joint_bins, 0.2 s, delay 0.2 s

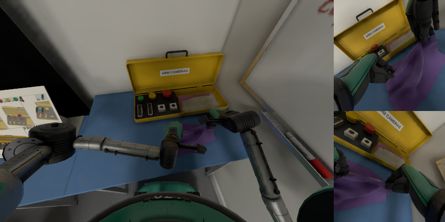R joints -6 18 -7 136 5 -85 19, 400 -201 855, 1 0 -100, 100 -3 1, 0, tips 15 42 126, 20 55 126, 3 51 126, -13 47 122, -28 49 110. L joints 57 25 -99 118 -7 -83 105, 378 -63 810, 25 -21 -94, -96 2 -26, 0, tips 15 -42 125, 23 -53 126, 4 -51 125, -13 -47 122, -28 -49 110. Torso joints 268. Base. Head 0 46. Camera 123 0 1315, 62 0 -78, 0 -100 0

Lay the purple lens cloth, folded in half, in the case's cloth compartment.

129 128 128 129 128 127 128 0 128 128 128 128 128 128 128 128 128 128 128 128 128 128 128 129 130 129 134 126 126 127 0 128 128 128 128 128 128 128 128 128 128 128 128 128 128 128 128 128 128 128 128 128
